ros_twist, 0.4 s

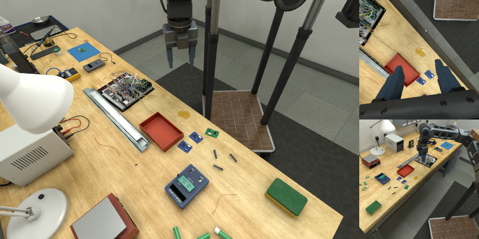R 608 -416 249, -9 -4 -100, -21 98 -2, 61. Camera 1158 -374 603, -64 -8 -77, -4 100 -7

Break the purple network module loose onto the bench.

twist: {linear: {x: -0.004, y: -0.201, z: -0.112}, angular: {x: -0.10, y: 0.25, z: 0.58}}
gripper: {position: 0.034}
